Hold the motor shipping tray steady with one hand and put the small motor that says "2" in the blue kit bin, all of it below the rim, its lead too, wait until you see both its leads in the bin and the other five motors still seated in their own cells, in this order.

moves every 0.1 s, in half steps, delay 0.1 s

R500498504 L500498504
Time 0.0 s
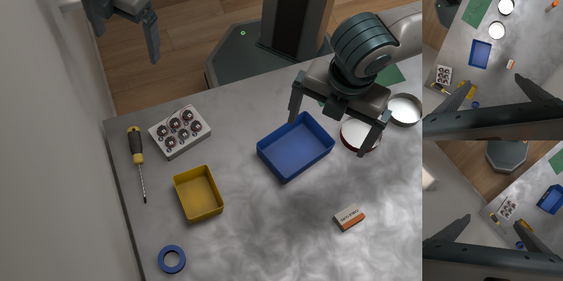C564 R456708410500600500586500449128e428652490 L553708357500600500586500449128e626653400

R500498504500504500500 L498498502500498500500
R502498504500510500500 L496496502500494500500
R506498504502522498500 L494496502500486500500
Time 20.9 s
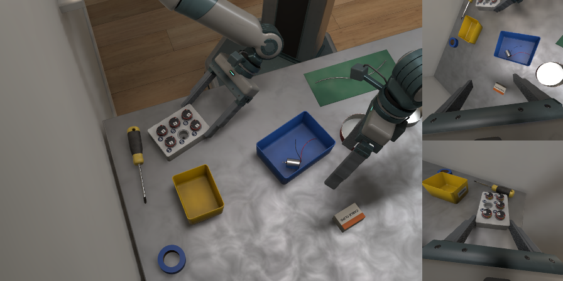C564 R488777404436562455442500582098e462693460 L565738355467592481544533584119e661668411

hold
hold
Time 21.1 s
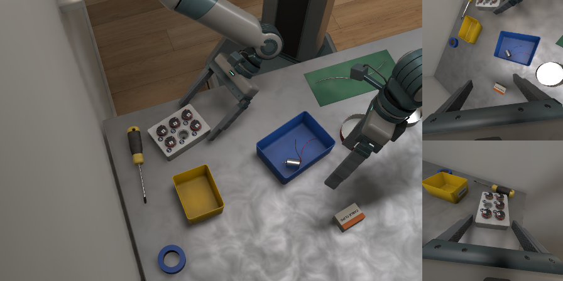C564 R488777404436562455442500582114e462693460 L565738355467592481544533584119e661668411

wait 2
R510490510
R521480517
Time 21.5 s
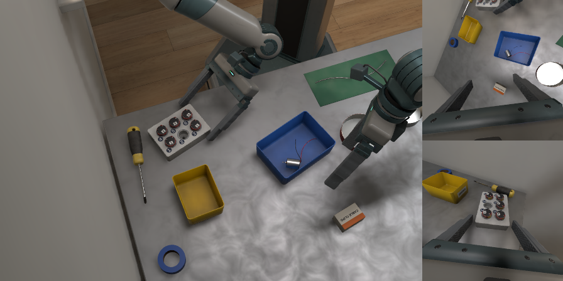C564 R489777404436562455442500582114e462693460 L565738355467592481544533584119e661668411

R537464530
R550448540502500498500e524470491 Le496498498
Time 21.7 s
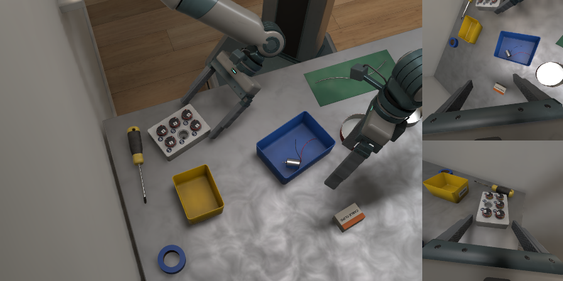C564 R492774406436562455442500582114e463692460 L565738355467592481544533584119e661668411

R560424545506500492500
R564404547509500486500e512422497
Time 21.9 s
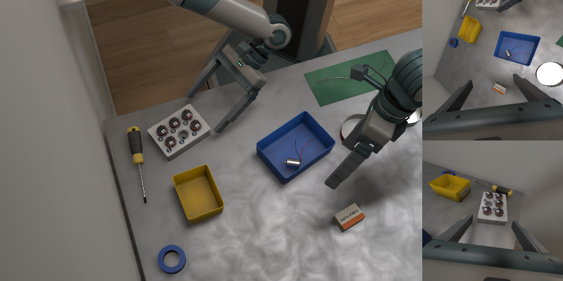C564 R496768410437564456442500582114e465689459 L565738355467592481544533584119e661668411

R560396545513500481500e508404502
R552402540513500481500e510390506
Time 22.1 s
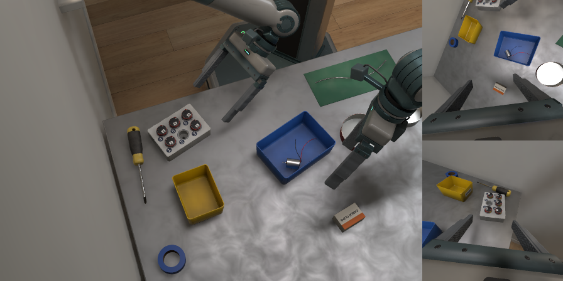C564 R500762412440567457442500581114e465682459 L565738355467592481544533584119e661668411

R542420532511502485500e518398505
R529442525509502488500e510424508
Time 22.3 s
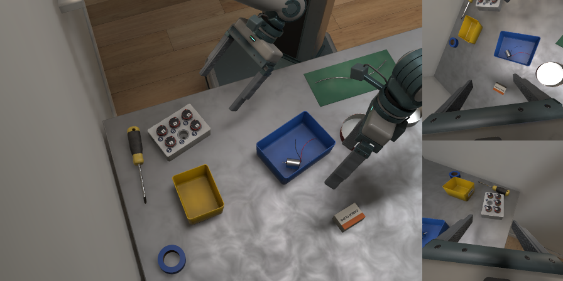C564 R504755415443571459442500582114e466673460 L565738355467592481544533584119e661668411

R519464517
R508482510504500496500
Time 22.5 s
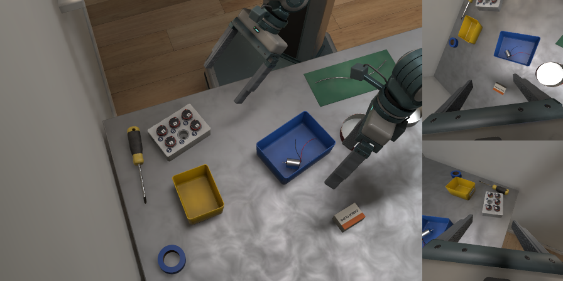C564 R506751416445574461443500582114e467668460 L565738356467592481544533584119e661668411

hold
hold
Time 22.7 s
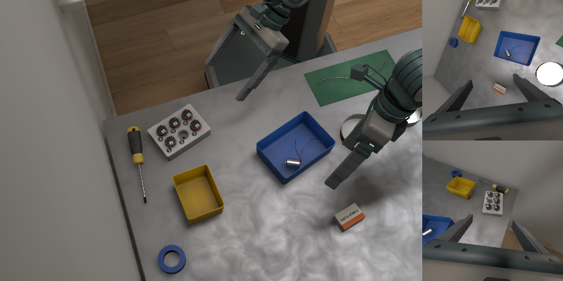C564 R506751416445574462442500582114e467668460 L565738355467592481544533584119e661668411

hold
hold
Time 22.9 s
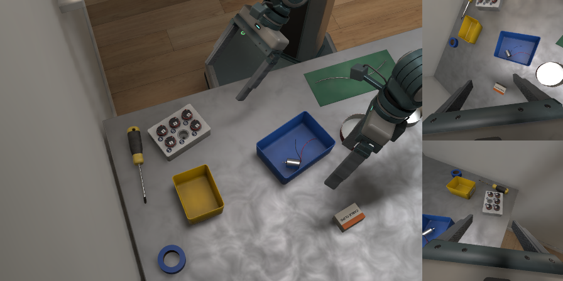C564 R506751417445574462442500582114e467667460 L565738355467592481544533584119e661668411

hold
R498498502
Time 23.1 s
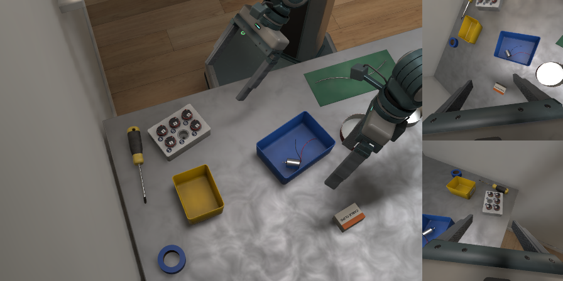C564 R506751417445574462442500582114e467667460 L565738355467592481544533584119e661668411

hold
hold
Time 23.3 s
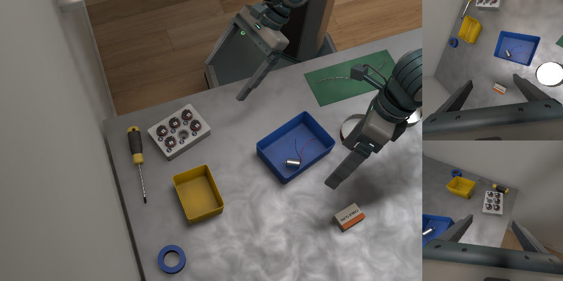C564 R506751416445574462442500582114e467667460 L565738355467592481544533584119e661668411

hold
hold
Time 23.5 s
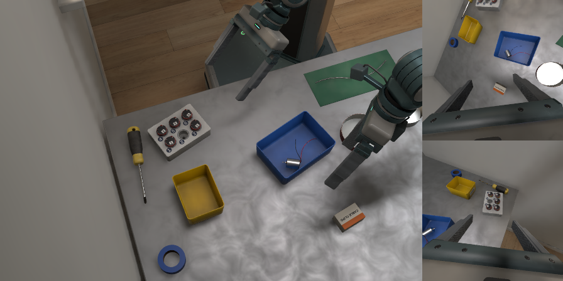C564 R506751416445574462442500582114e467667460 L565738355467592481544533584119e661668411

hold
hold
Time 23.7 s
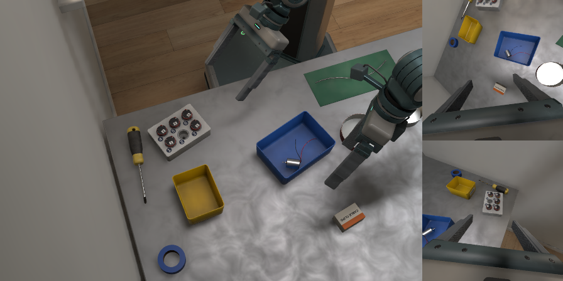C564 R506751416445574462442500582114e467667460 L565738355467592481544533584119e661668411

hold
hold
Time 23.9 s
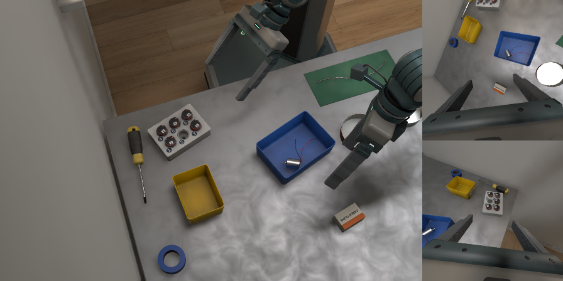C564 R506751416445574462442500582114e467667460 L565738355467592481544533584119e661668411

hold
hold
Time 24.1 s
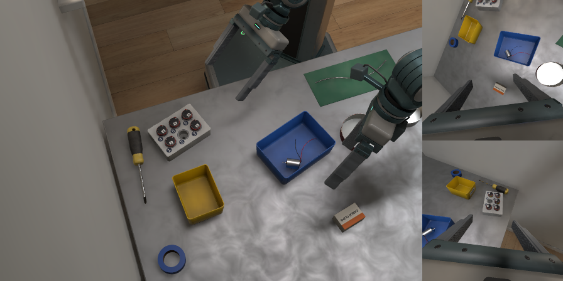C564 R506751416445574462442500582114e467667460 L565738355467592481544533584119e661668411

done
